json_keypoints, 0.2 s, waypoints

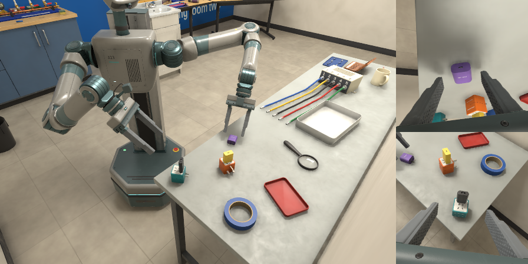R 634 214 187, 12 66 -74, 99 -17 1, 91. L 413 539 46, 54 -23 -81, 38 92 0, 72. Camera 1270 362 746, -77 1 -63, 1 100 0
{"right": {"points": [619.3, 134.2, 275.6, 579.0, 223.0, 186.4, 688.1, 204.0, 187.0]}, "left": {"points": [348.1, 566.4, 143.0, 431.1, 581.9, 46.1, 395.7, 496.8, 46.0]}}

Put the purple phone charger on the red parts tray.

{"right": {"points": [619.3, 134.0, 275.5, 579.0, 222.9, 186.4, 688.2, 203.9, 187.0]}, "left": {"points": [362.7, 561.3, 122.7, 445.5, 577.2, 25.7, 410.6, 491.9, 25.7]}}
